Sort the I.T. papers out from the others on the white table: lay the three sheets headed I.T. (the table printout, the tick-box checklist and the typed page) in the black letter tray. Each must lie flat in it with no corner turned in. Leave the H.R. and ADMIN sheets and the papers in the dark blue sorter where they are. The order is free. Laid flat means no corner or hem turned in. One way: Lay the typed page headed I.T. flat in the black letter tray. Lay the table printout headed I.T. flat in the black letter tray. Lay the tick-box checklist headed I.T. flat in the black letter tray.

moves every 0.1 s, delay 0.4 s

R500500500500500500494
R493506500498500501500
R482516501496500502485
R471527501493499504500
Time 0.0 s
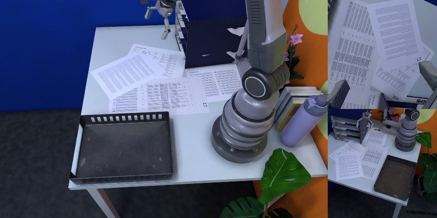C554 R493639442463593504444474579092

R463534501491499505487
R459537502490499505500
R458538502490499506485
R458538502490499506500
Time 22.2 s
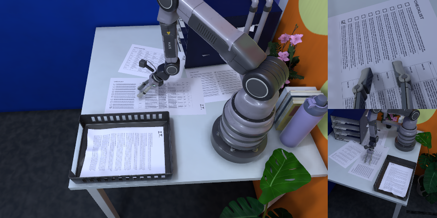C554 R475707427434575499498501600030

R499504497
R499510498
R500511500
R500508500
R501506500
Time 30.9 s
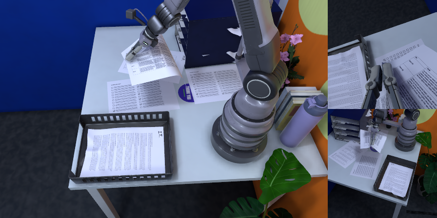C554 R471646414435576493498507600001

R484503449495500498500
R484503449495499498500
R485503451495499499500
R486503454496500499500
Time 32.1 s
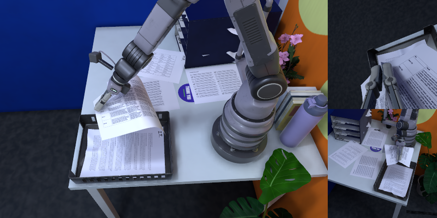C554 R454645361439577480499524597001

hold
hold
hold
hold
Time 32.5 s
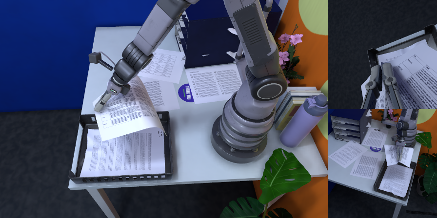C554 R454645361439577480499524597001

hold
hold
hold
hold
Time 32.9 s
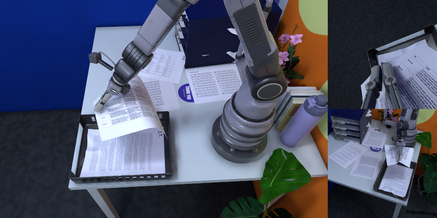C554 R454645361439577480499524597001

hold
hold
hold
hold
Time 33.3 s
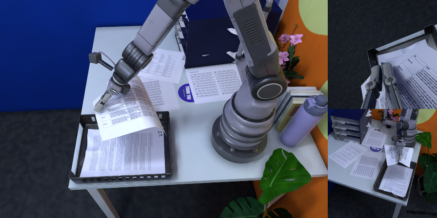C554 R454645361439577480499524597001

hold
R496512495499501499500
R491526489498503497500
R487539484497504495500
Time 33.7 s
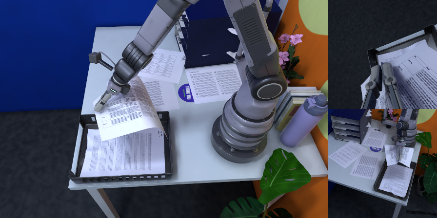C554 R454645361439577480499524597001

R485545483497505495500
R487550485497504496500
R491552490498503497500
R491553497499502499500
R488551502
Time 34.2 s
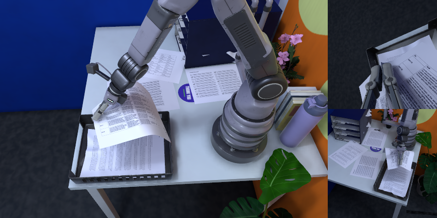C554 R451655357442579480503527596001

R475541508500502503500
R463531513500503505500
R459526515501504506500
R464525513501504505500
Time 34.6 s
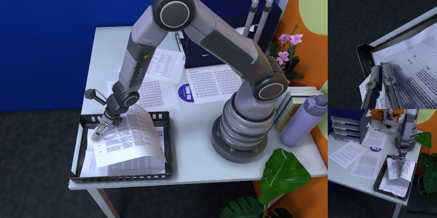C554 R446676353444581480509529595001

R481528508500502501500
R500531502499500498500
R511528498499499497500
R512522497500499497500
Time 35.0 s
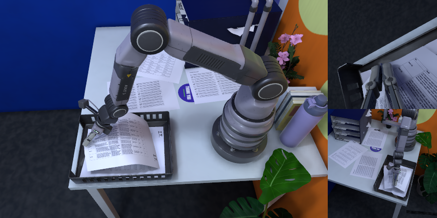C554 R433691357439578483510529595001

R508512498
hold
R501500500
R500500500
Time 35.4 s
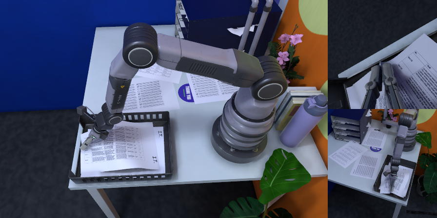C554 R430703359440578483512530595001

hold
hold
hold
hold
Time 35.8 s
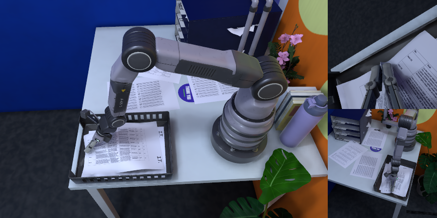C554 R432706358441579483512529595001

R500500500500500500524
hold
hold
hold
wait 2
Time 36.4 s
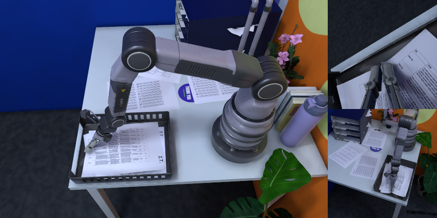C554 R432706358441579483512529595003

hold
R501501500502496501500
R501501500505492503500
R502502499507489504500
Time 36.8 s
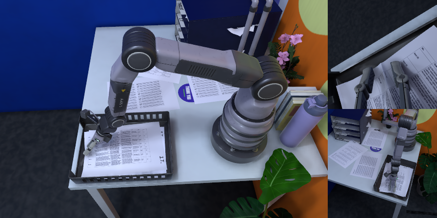C554 R432706358441579483512529595025

R502502499509488505500
R503502499509487505500
R503501499509486505500
R503501500509486505500
R502502500509487505500
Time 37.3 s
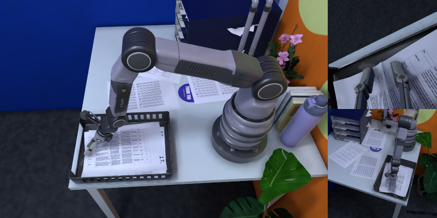C554 R432706358440578482502524597026

R502502499507490504500
R502501499505492503500
hold
hold
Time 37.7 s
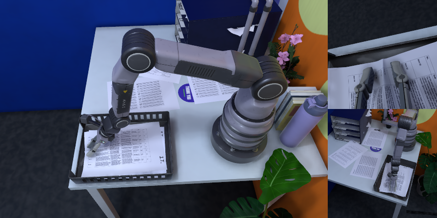C554 R434707358438576480481510598025

R500501500500500500500
R500502500
R500504500501500501500
R500505501
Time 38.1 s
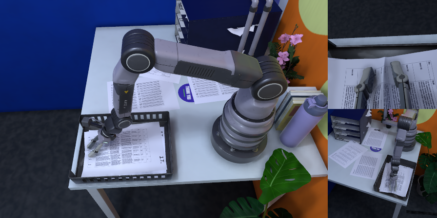C554 R434707358437575479470502595025

R500505500
R499504500
hold
R500502500
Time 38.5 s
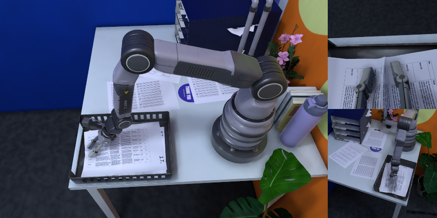C554 R434708358436574479470501595026

R500502500
hold
R500502500
hold
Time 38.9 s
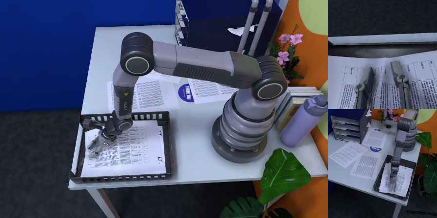C554 R434709358436574479470500595026

hold
R500503500500500499512
hold
hold
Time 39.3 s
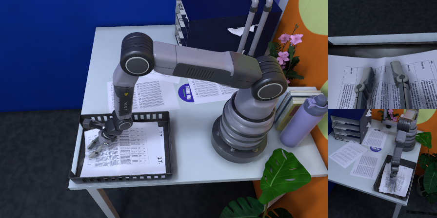C554 R434710358436574479470501595026

R501503500
R501503500500500500512
R501504500
hold
hold
